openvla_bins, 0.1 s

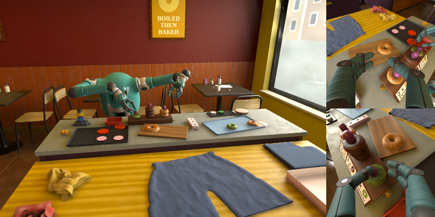R -225 4 1616, 70 72 -4, -42 36 -83, 31, tips 0 -24 146, 12 23 146, -12 24 147. L 67 -95 1594, -47 76 -45, -82 -19 55, 32, tips 0 25 146, 12 -24 146, -12 -24 147. Base. Camera 1514, 0 -94 -33

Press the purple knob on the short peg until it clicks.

128 128 128 128 128 128 61 128 128 128 128 128 128 128 128 128 128 128 128 128 128 128 64 128 128 128 128 128 128 128 128 128 128 128 128
